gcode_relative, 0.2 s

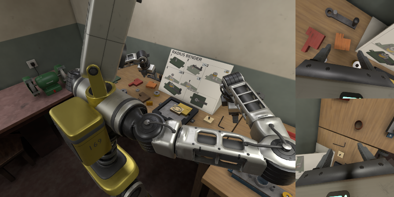R 463 -332 185, 39 -11 -91, -81 -51 -29, 78. L 553 270 102, 40 11 -91, 27 -96 0, 83. Base. Camera -163 -442 702, 54 57 -62, 69 -72 -6

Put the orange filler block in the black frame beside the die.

T2 G91 G1 X5.4 Y6.1 Z-23.5 A0.4 B0.0 C2.0 S83.0
